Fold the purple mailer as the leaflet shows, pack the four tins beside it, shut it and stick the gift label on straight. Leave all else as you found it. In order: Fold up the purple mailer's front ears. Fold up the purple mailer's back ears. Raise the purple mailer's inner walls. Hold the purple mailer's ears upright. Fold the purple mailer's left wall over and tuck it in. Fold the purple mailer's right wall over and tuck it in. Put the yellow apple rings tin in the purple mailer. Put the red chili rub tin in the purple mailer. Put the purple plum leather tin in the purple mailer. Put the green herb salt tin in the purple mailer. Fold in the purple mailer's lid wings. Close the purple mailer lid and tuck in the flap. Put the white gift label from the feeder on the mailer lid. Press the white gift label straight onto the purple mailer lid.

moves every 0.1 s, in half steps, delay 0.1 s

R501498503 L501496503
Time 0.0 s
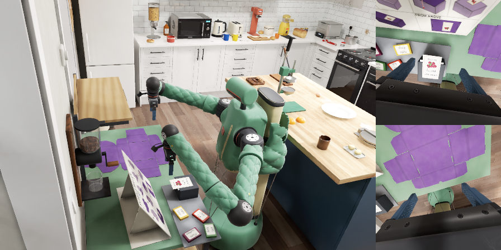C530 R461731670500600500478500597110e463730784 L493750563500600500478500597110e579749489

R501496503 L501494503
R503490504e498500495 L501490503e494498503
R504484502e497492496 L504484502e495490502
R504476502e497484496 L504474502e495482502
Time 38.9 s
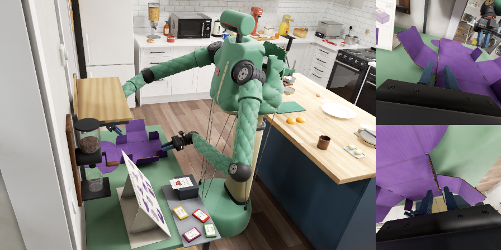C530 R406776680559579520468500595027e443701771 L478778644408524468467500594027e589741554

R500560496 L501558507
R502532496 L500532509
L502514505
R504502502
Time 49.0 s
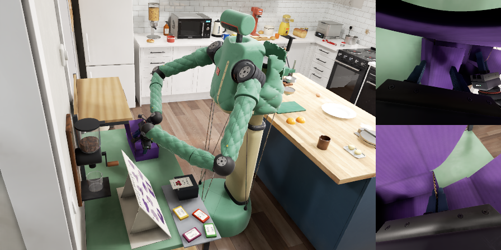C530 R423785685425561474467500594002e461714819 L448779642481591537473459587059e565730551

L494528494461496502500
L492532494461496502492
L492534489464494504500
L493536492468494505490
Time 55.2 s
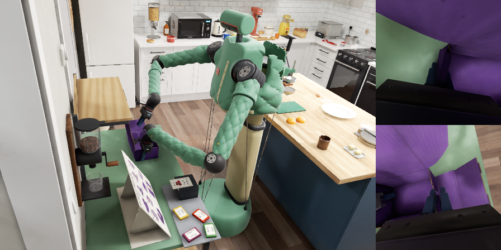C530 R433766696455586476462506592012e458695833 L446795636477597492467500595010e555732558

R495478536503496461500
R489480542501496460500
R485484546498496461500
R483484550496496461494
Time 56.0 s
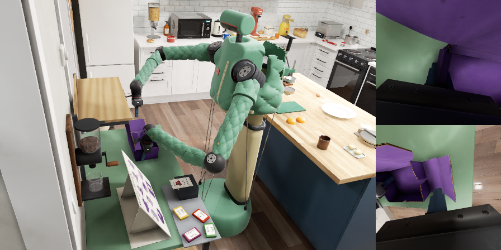C530 R427761716507595471465530589000e464682848 L446795636477597492467500594010e555733558

R467546566466500484500e544520541
R476558546466500487500e532534521
R490578519466500487500e523554503
R503588490467500489500e510568481
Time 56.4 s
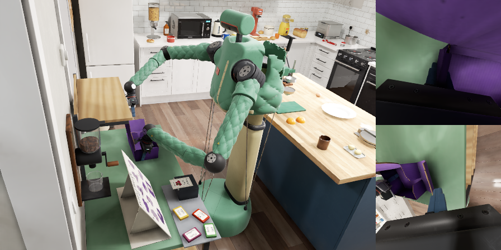C530 R420770729519585450470553579000e474684858 L446795636477597492467500594010e555732558

R516584461475500491500
R523568444482500495500
R524544442490500497500
R519528456494502499500
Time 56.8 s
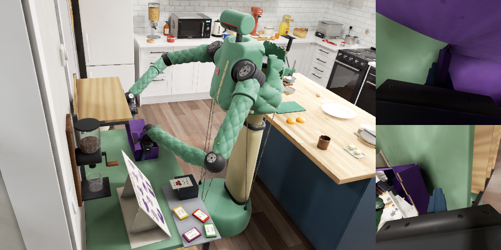C530 R421787723525572436474569568000e475697854 L446795636477597492467500594010e555732558

R512510477
hold
hold
R501498498
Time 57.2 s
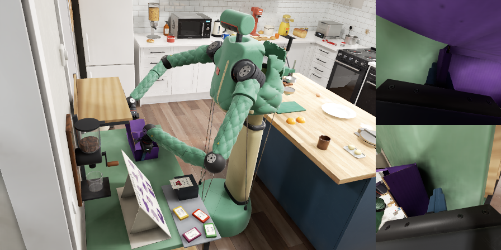C530 R424791718525570434475571566000e475701851 L446795636477597492467500595010e555732558

hold
R507498488
R511500474
R519502456e478514468
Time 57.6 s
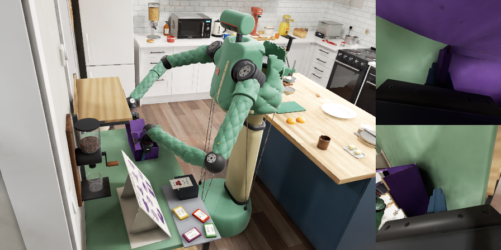C530 R424791716525570434475571566000e474701850 L446795636477597492467500594010e555732558

R522502446
R522488450
R517470464501498498511
R517464464
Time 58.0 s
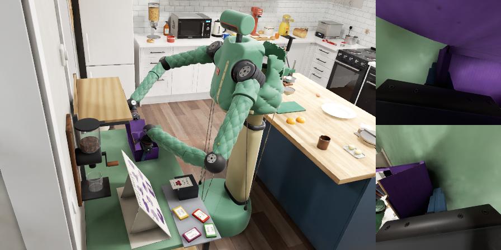C530 R427789709525571434475571566000e472702847 L446795635477597491467501594010e555732557

R517468464500500500521 L502510508501502503500
R517474464
R517480468503500499513
R515480472
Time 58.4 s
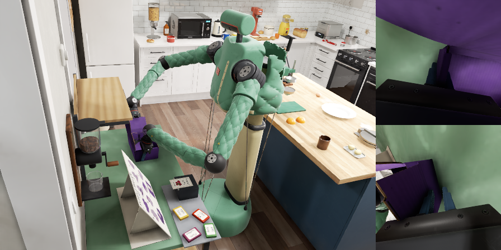C530 R429782703525570434475571566032e470701845 L447795635477597491467501594010e555732558

R514478474502498501512
R512474473e483496480
R512472473500500500513e483494480
R514472469e483498477
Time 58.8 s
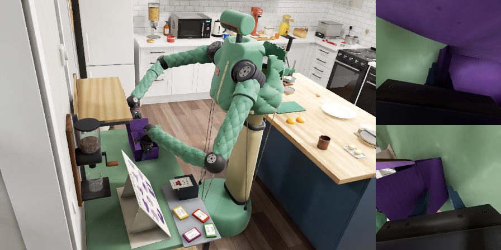C530 R432779697526571435474570566056e467700843 L446795636477597493468499595010e555732558

R516472466500500500509e484502475
R519476456e478504468
R522486450504500502504 L503510499489498499505
R521496452509498505500
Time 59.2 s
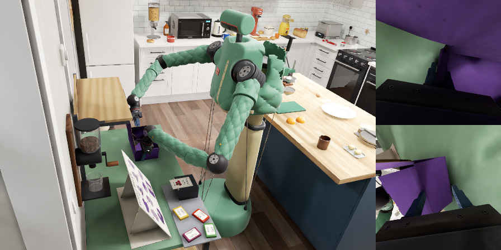C530 R433774692525571435475570567068e465698841 L447795635475597497468494595012e558732556

R515504463516498508500 L501510503
R506510480523500512500 L502510501496502503509
R504514488529502518495
R502518492532502521500
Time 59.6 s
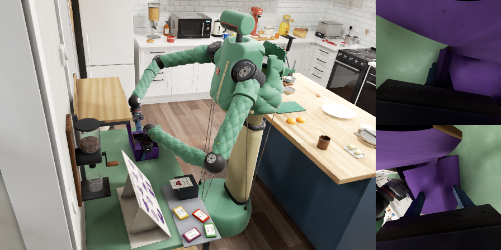C530 R436775685520580444470560574069e459696834 L447795636477597491467501594009e555733558

R498520495533502522490
R496524498533502522500
R494526499533502524493
R493528501532504526500e470494441
